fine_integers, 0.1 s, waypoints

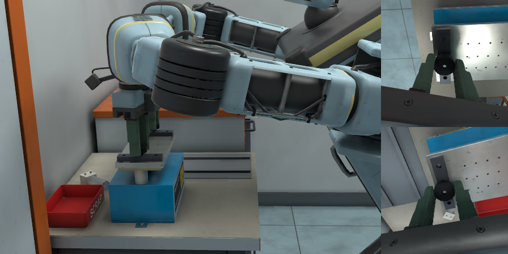R 500 -47 961, 1 0 -100, 1 100 0, 29. L 500 121 957, 0 0 -100, -27 -96 0, 28. Base. Camera 291 1144 1290, 10 -96 -27, -100 -9 -4
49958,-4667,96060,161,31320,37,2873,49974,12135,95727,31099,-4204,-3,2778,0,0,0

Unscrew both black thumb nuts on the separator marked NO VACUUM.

49965,-4622,96096,-6564,30633,-64,0,49984,12142,95811,31247,2427,10,0,-62,17,0
